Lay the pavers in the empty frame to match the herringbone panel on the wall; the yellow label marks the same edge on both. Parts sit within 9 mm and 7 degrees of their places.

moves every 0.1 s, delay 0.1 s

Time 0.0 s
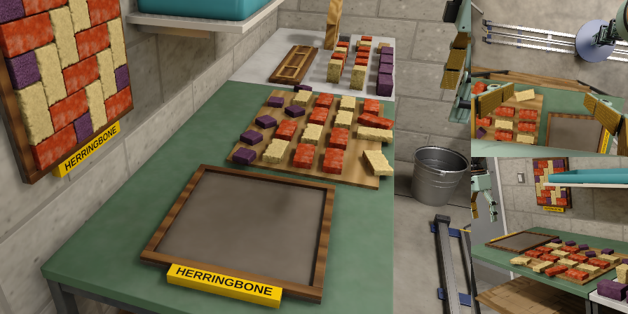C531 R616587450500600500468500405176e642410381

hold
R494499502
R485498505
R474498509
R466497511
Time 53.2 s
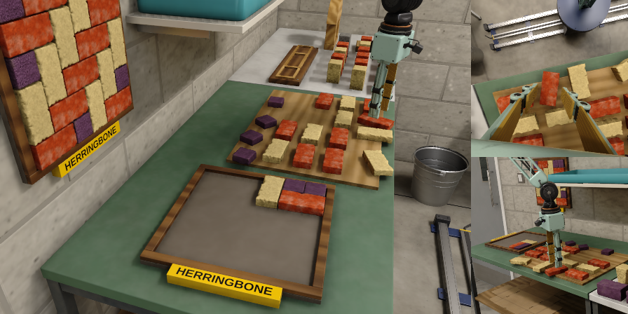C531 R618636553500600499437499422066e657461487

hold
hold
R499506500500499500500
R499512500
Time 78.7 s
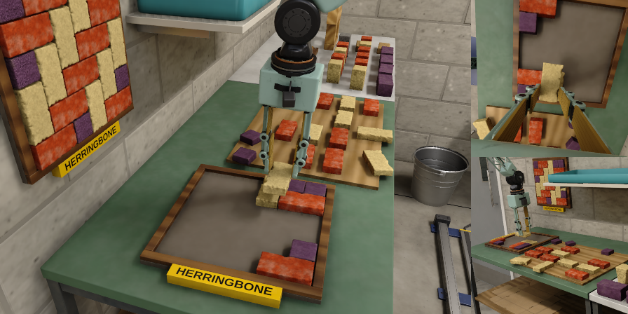C531 R528626449498600506405497531051e613460426

R496502445498498500500
R495505447498498500500
R495510453
R497515463
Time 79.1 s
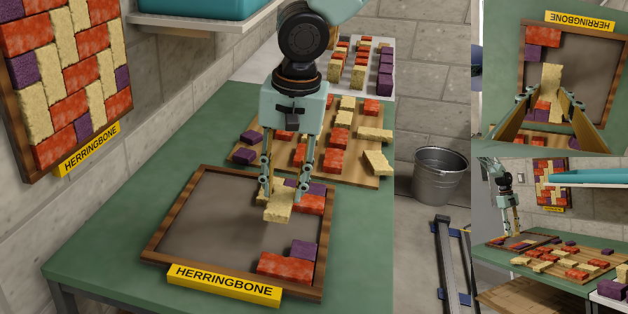C531 R527628426498600506404497528051e611460414

R498517477
R499515488
R499509496
R500504499499499500500
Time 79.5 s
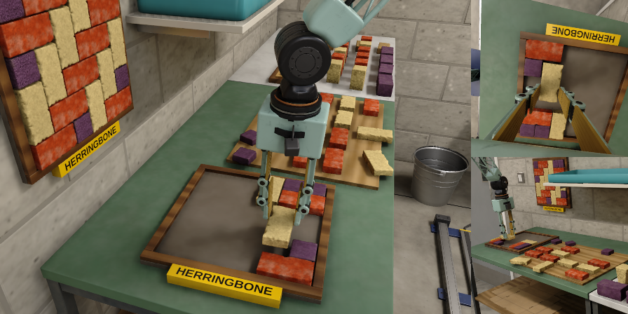C531 R526634418498600505404497528051e607462408

hold
hold
hold
R500502500
R500506500
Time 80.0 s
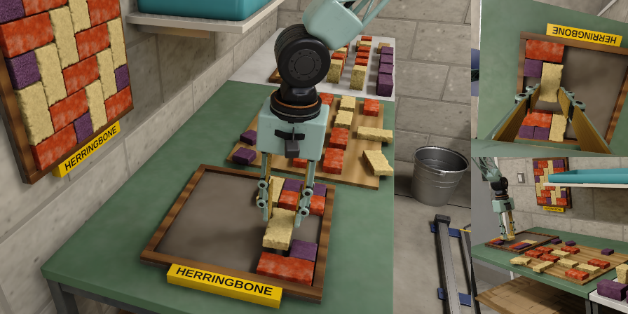C531 R526635418498600504404497527051e606463409

R500512500
R500516500
R500514498
R501508497
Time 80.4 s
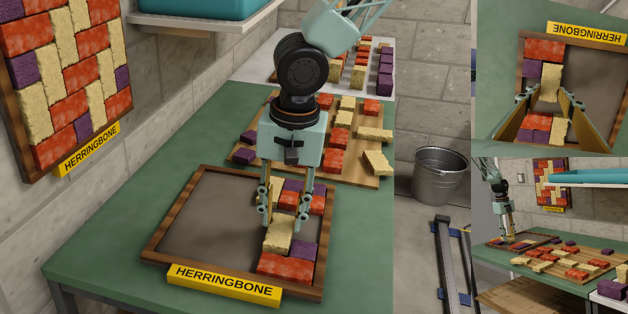C531 R526639418499600504404498527051e604465409

R501502497
R500502499
R500501500499501500500
hold
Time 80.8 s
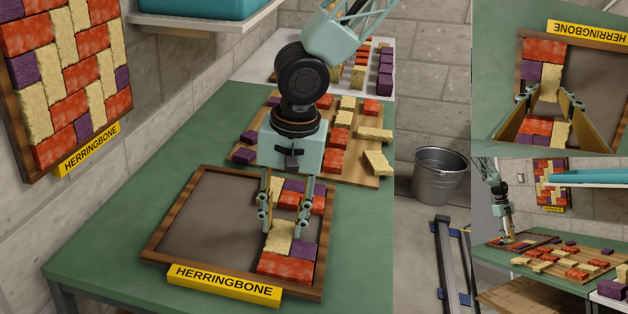C531 R526642417498600504404497527051e602466408

R500500500
hold
R500501500500500500510
R500501500500499500509
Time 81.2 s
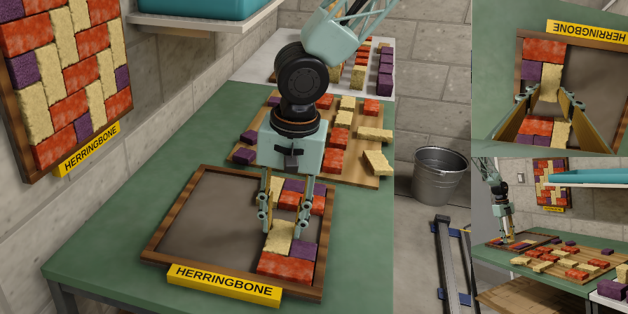C531 R526642417499600504404497528051e602466409

hold
hold
hold
hold
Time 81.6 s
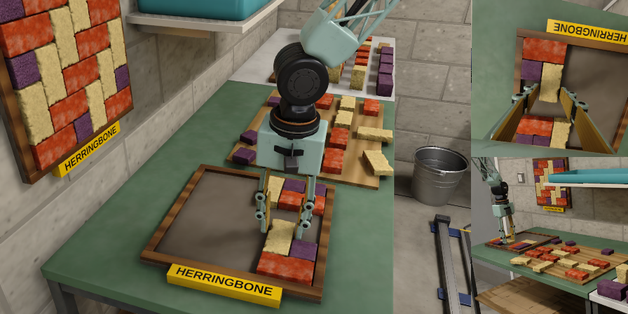C531 R526642417499600504404497527061e602466408

R500498500
R500489500
R502479502500500500506
R509470509
R516468518499499500500
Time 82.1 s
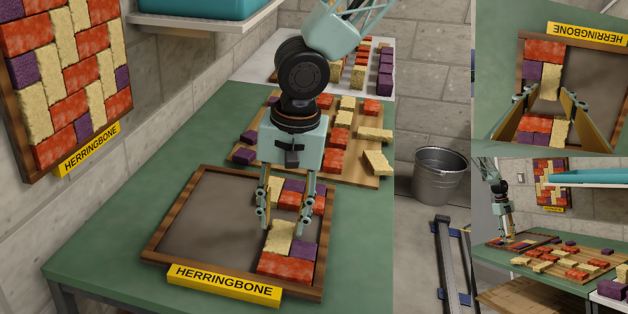C531 R526638417498600504404497527063e605464408

R526473528499497500500
R534482535499496499500
R538491540500496499500
R539497542500496499500
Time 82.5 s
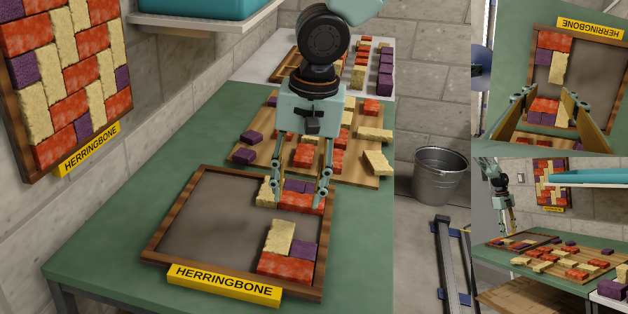C531 R536627427497600503403497524067e617456414

R540500542500495498500
R540500542500495498500
R540500542500496498500
R540501543501496498500
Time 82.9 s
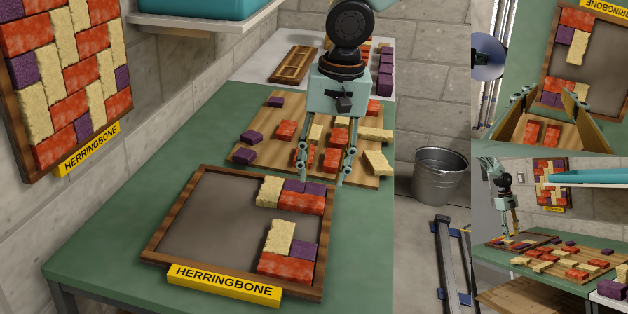C531 R552626444497600501402497517067e627451424

R540501543501496498500
R540501542501496498500
R540500542501496498500
R539501542501495498500
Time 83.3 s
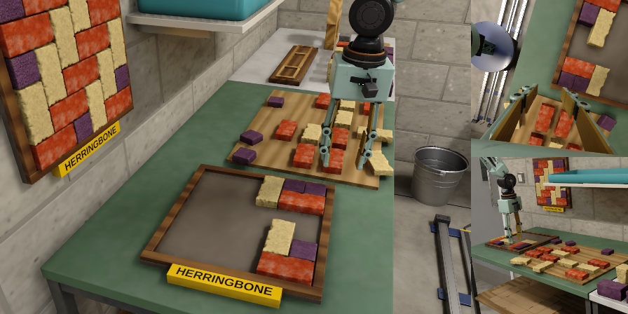C531 R568626461497600500401497511067e636448433

R540501542501495497500
R540501542501496498500
R539504542501496498500
R538508541501496498500
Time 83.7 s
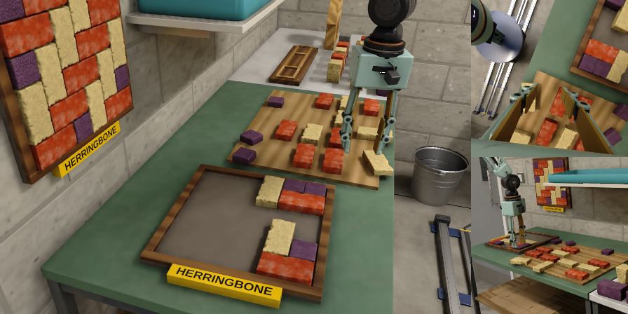C531 R584626478498600499400498505067e644446442

R532515535502496497500
R525520527502497498500
R515521516
R508518508
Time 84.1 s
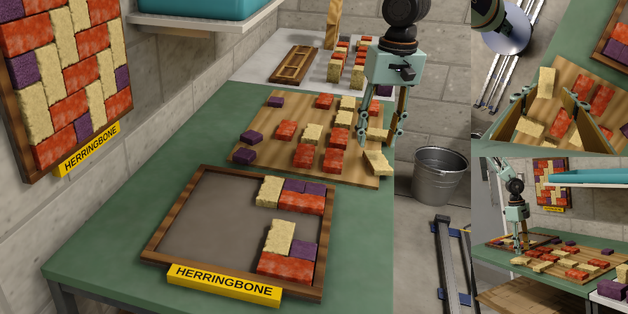C531 R597631493498600499400498499067e648448453

R502510502
R500505501
hold
R500501500
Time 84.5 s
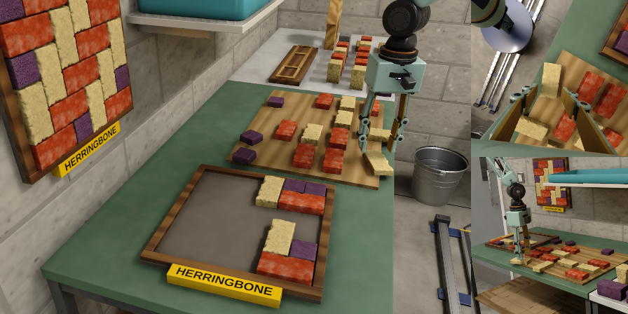C531 R600636495499600500400499499067e645450456

hold
hold
R500505499
R500511499500499499500
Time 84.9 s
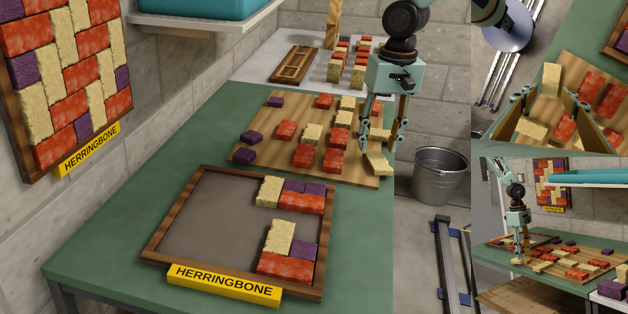C531 R600637495500600500400500499067e645450456

R499514500
R499512500500500500500
R500507500
hold
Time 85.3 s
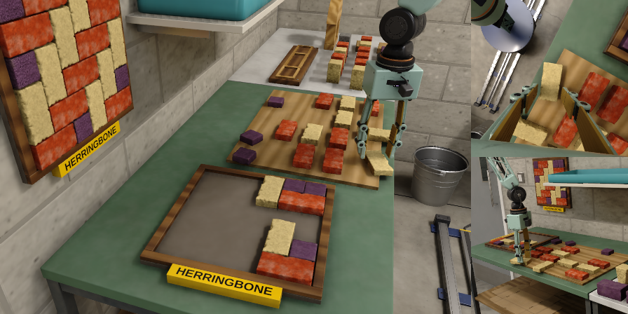C531 R599641495501600500400501498067e641453458

hold
R500499500500500500473
hold
R500500500
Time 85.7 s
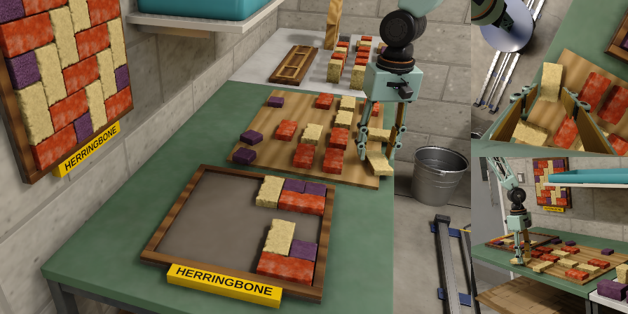C531 R600642495500600500400500498067e641453459

hold
hold
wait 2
R500499500
R500497500
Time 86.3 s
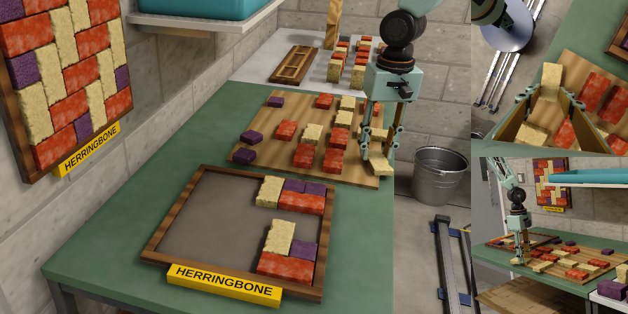C531 R600642495500600500400500498051e641453459

R500490500
R499481499
R495472494
R489468487500502500500
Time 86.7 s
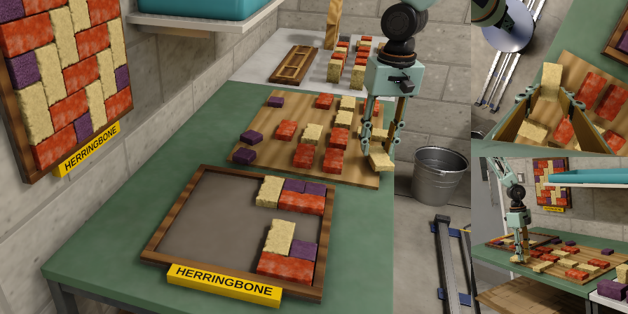C531 R599637494500600500400500498051e644451457

R480472475500503500500
R472480466499504500500
R466490460499505500500
R465496459498505500500
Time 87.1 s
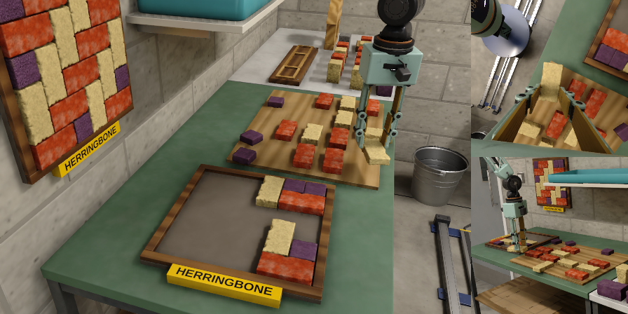C531 R590627483501600501400501503051e647446445

R465500458498505501500
R466500459498505501500
R466500459498505502500
R465500459498505502500
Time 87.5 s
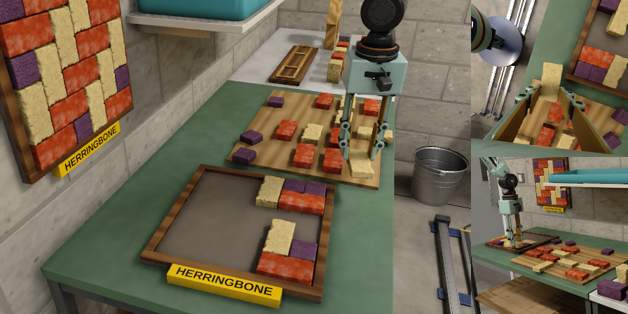C531 R576626467502600502401501511051e639447436

R465501459498505501500
R465500458498505501500
R465501458498505501500
R465501458498505502500
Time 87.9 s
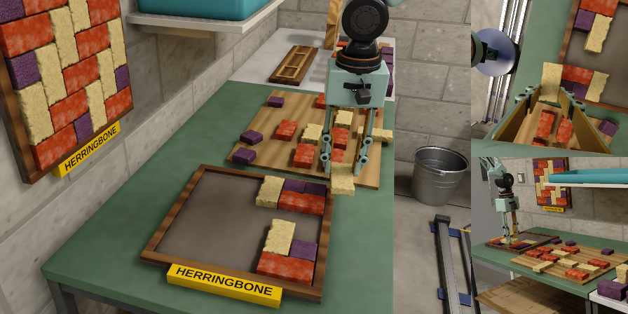C531 R562626450502600502402502518051e631449427

R466503459498505502500
R467506460498505501500
R471511465498504501500
R476517473498503501500
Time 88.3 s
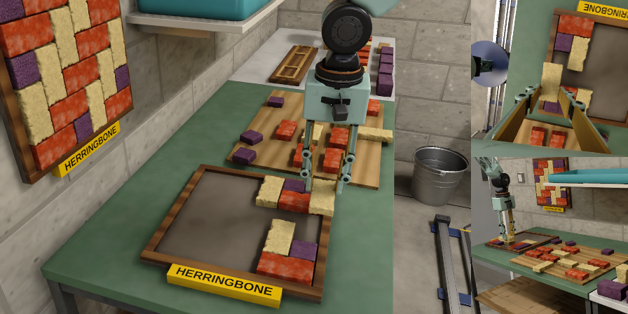C531 R548628433502600501403501525051e623452419

R485517483498502502500
R493514491
R498509497
R500505500
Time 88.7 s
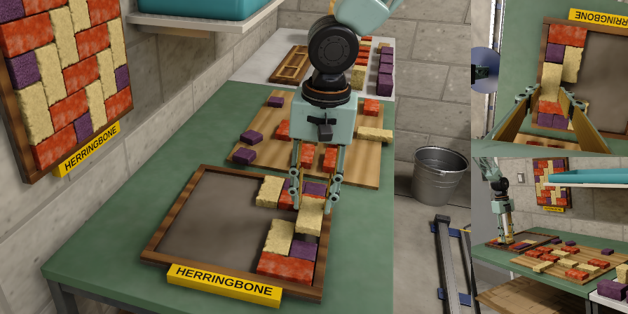C531 R543634427501600500404501527051e615457416

hold
hold
hold
R499500500
R499502501
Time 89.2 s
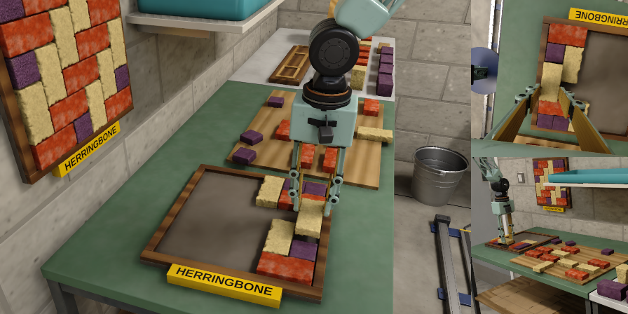C531 R543635427500600500404500527051e615457416

R499504501
R500505501
R500505500
R501505500
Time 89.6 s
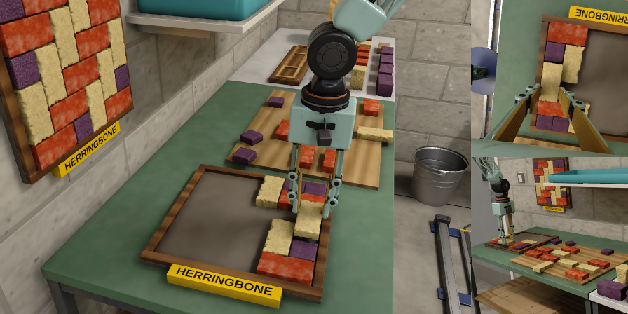C531 R543637427500600500404500527051e614458416

R500505500
R500505500
R500505500
R501505499
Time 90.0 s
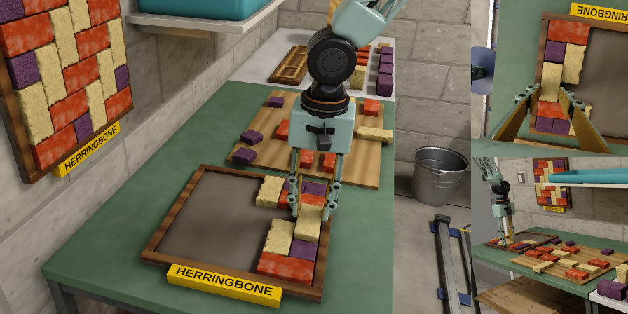C531 R543639427500600500404500527051e612459417

R501505499
R501505499
R501505500
R501504500
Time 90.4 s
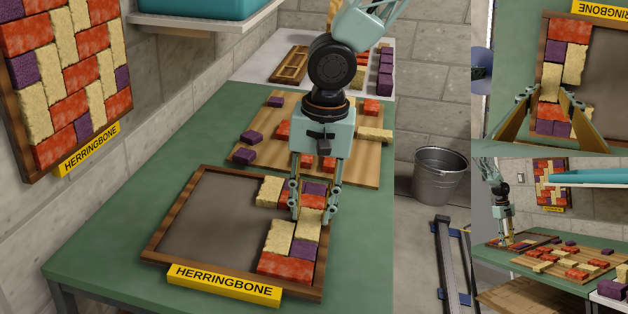C531 R543641427500600500404500527051e611460417

R500502500
hold
hold
R500499500
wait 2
R500500500
R500500500500500500510
R500500500500500500509
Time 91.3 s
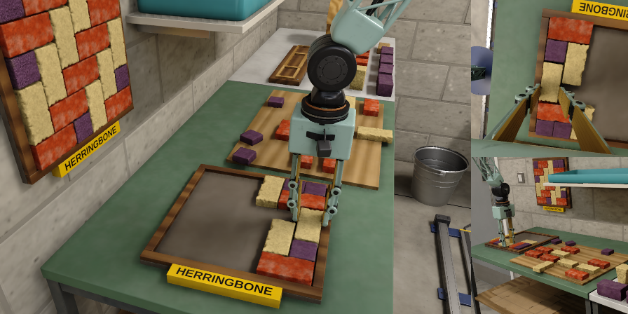C531 R543642427500600500404500527051e610461417

hold
hold
R500499500
R500492500
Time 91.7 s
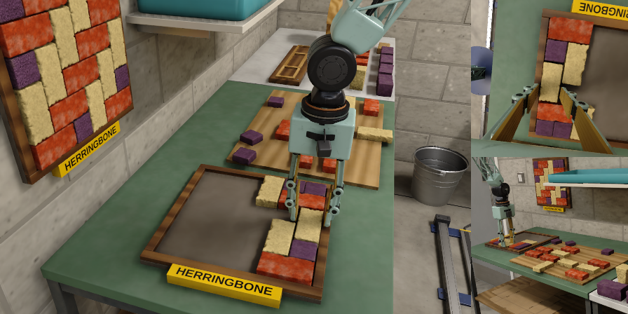C531 R543642427500600500404500527061e610461417

R501483501500500500540
R506473508500500500540
R511468517500500500540
R519471529500501500540
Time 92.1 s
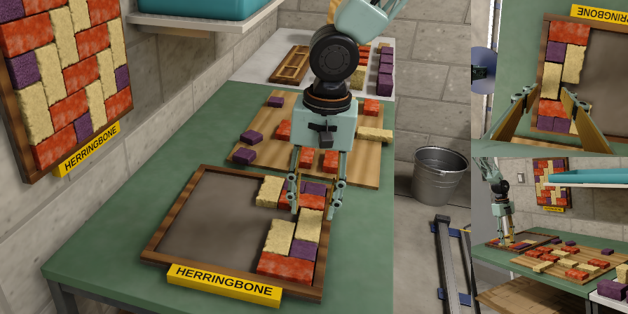C531 R544636428500600500404500527069e615457417

R524479538500501500537
R528489544
R529496546
R530500546
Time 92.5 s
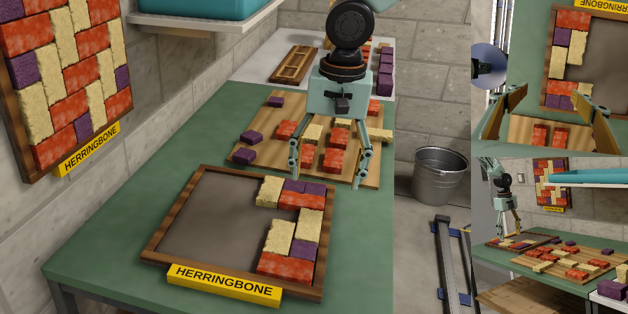C531 R553626442499600499404499528120e626451423

R530500547
R530500547
R530501547
R530501546
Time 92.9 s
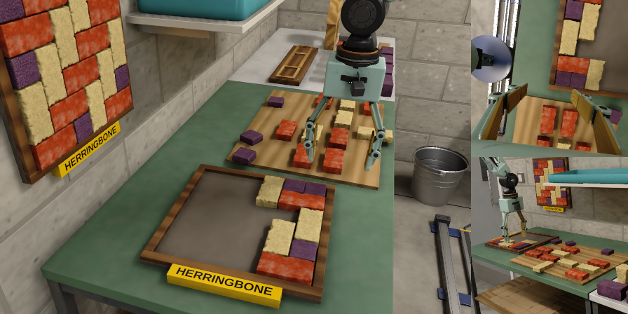C531 R565626461499600499404499528120e634449434

R530500547
R530500547
R530501546
R531501546
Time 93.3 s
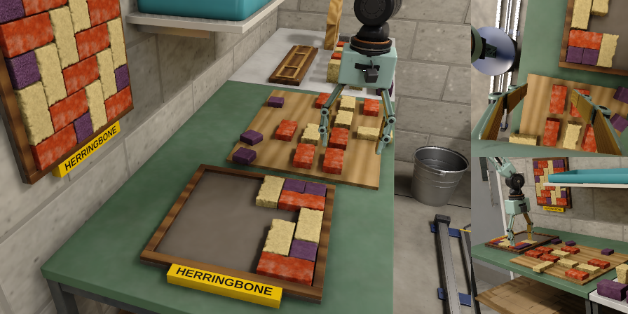C531 R577626480499600498404499528120e640448443

R531501547
R530500547
R530500547
R530500546502501498500
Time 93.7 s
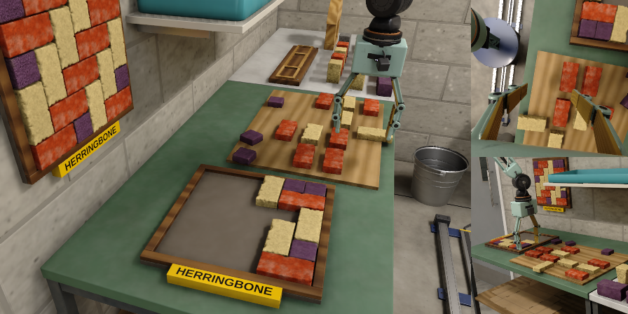C531 R590626499499600498404499528120e646449453

R530501547
R529506546
R529511545
R524518538
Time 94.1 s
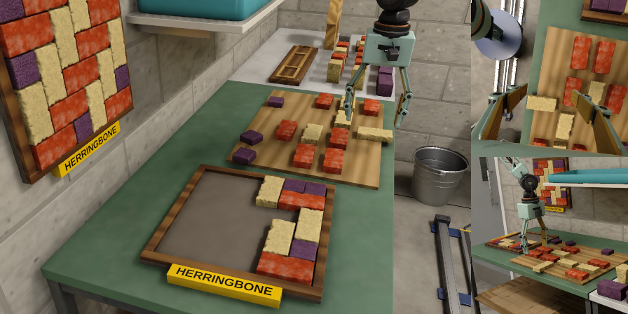C531 R602626517499600498404500529120e652450464

R518522529
R510523517
R505518509
R502511502
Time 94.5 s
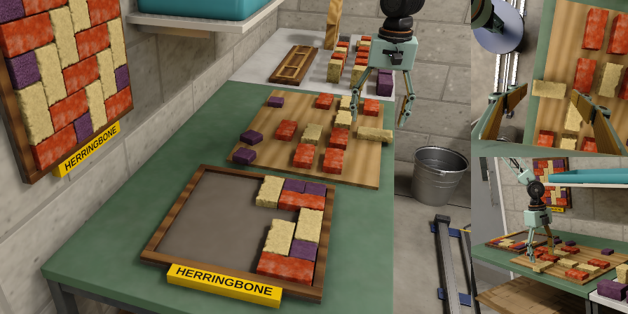C531 R610634530499600498404500529120e653455475

R500506501
hold
hold
hold
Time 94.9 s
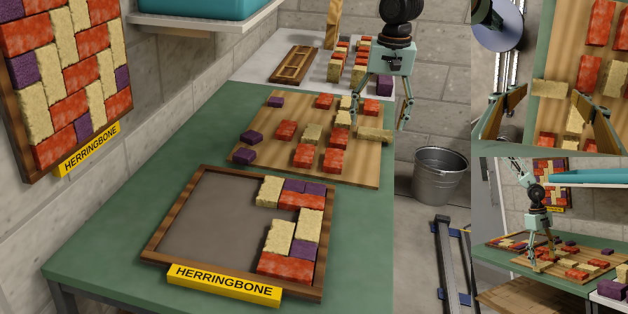C531 R610638531500600500404500529120e651457476

R499506500
R499512499
R499514499
R499512500
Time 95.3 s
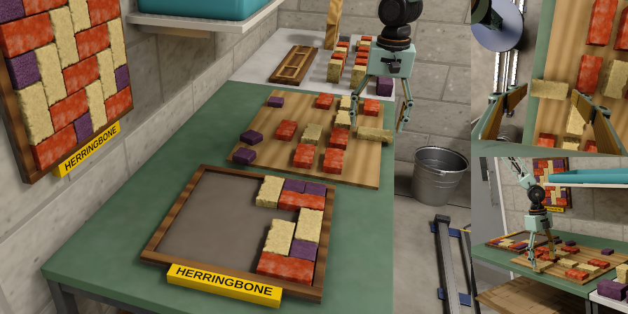C531 R610640530500600500404500529120e650458477

R500507501
hold
hold
R499500500500500501474
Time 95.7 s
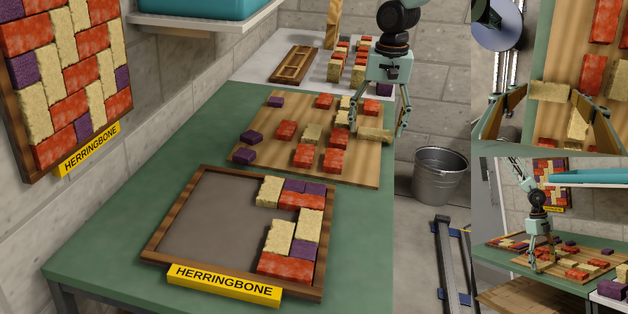C531 R610643530500600500404501529120e649460479

hold
hold
hold
R500499500
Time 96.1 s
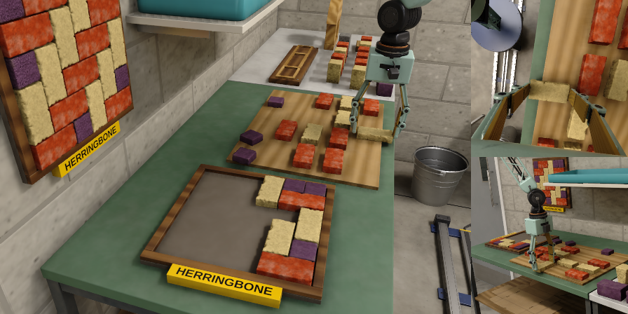C531 R610643530500600500404500529106e649460479

hold
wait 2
R500496500
R500489500
R499479499
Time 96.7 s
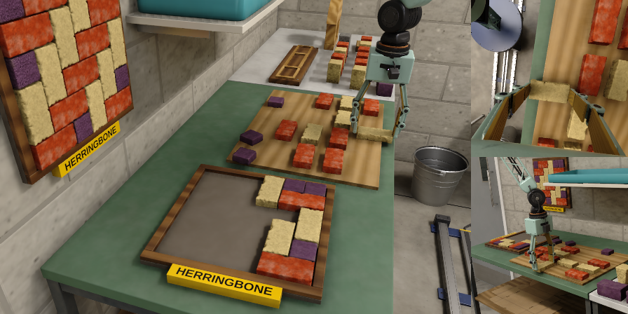C531 R610643530500600500404500529105e649459479

R495470493500498500500
R489465485500495499500
R479469474500491499500
R470478464500487500500
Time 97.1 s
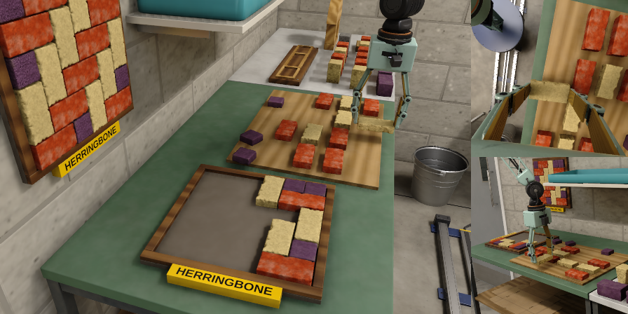C531 R608632528500600500403500526105e653454471

R466490458499485500500
R465496456499484500500
R464500456498484501500
R464500455498484501500
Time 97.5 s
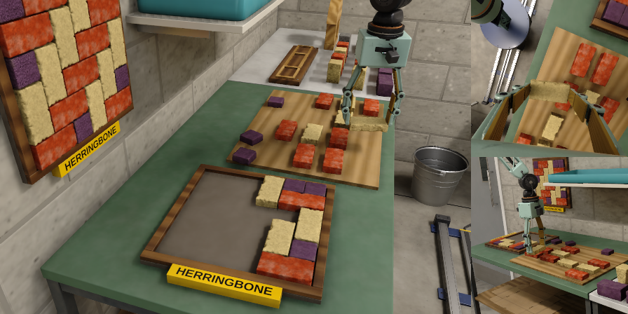C531 R595626512501600502400501506105e648450459

R464500455498484501500
R464500455498484501500
R464501455498484501500
R464501455498484501500
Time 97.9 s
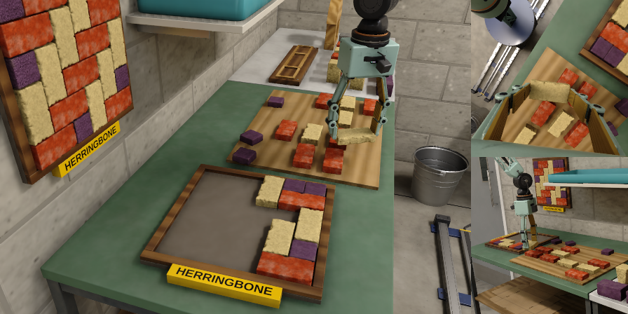C531 R580626494501600502401502483105e640450449

R463500455498485501500
R464500455498485502500
R464500456498484502500
R464500456498484502500
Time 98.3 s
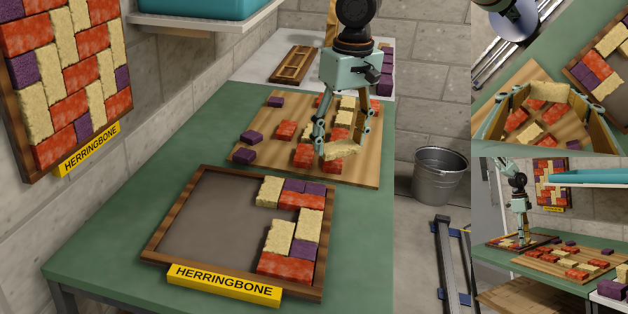C531 R566626475501600501408502462105e632451440

R463500456498484501500
R464501455498484501500
R463501455499484501500
R464500455499484501500
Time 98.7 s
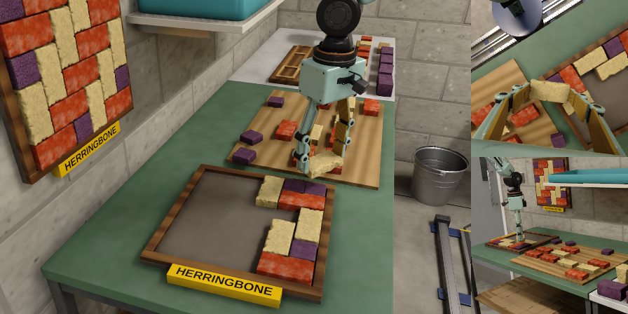C531 R551626457501600501419502442105e624453431

R463500455498484501500
R464501455498484501500
R464501455498484501500
R464500455498484502500
